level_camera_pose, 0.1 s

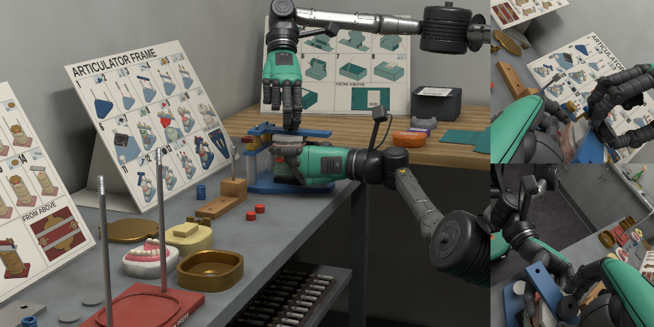R 84 342 1546, -1 100 0, 1 0 -100, 36, tips 15 21 124, 24 72 125, 6 72 125, -10 40 66, -21 39 60. L 84 394 1537, -49 1 87, 87 0 49, 43, tips 14 -8 124, 14 -86 125, 6 -45 63, -10 -43 56, -22 -42 51. Base. Camera 479, 0 27 96, 100 1 0
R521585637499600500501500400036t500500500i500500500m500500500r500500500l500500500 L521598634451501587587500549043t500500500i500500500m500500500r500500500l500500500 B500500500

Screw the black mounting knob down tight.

R521585636499600500517500401036t500499500r500500499l499501500 L521598634451501587587500549028t503481498i502519499l501500500
